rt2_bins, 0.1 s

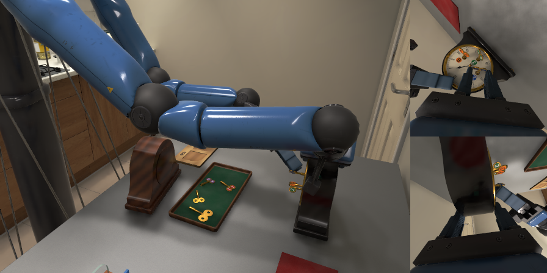R 712 -217 154, 27 72 -64, -94 34 -1, 67. L 666 -162 97, 53 -65 -54, 23 72 -65, 29. Base. Camera 471 -820 493, -5 90 -44, 100 5 0

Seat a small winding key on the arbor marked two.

0 128 128 128 128 128 128 99 129 128 128 128 128 128 204 128 128 128
